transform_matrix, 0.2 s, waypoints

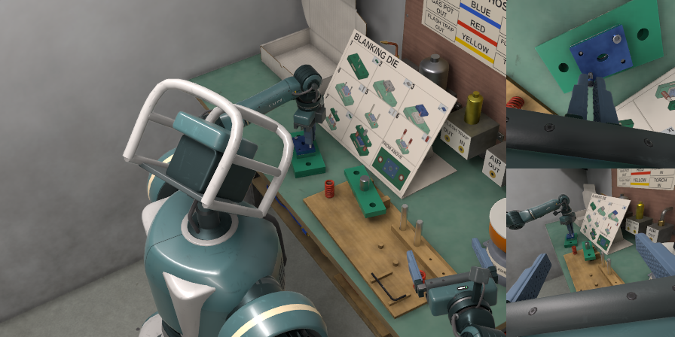R 414 -166 336, 32 95 -7, 94 -31 11, 110. L 474 514 86, 1 1 -100, 76 65 1, 9. Base. Camera -130 -765 1275, 23 70 -67, 92 -39 -9
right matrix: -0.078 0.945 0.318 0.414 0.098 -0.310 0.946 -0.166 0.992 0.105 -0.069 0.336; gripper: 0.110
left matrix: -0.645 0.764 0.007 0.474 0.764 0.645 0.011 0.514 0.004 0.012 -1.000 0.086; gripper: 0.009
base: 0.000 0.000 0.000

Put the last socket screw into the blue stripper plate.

right matrix: -0.079 0.948 0.308 0.414 0.098 -0.300 0.949 -0.166 0.992 0.105 -0.070 0.336
left matrix: -0.643 0.766 -0.004 0.474 0.766 0.643 0.012 0.514 0.012 0.005 -1.000 0.076; gripper: 0.000
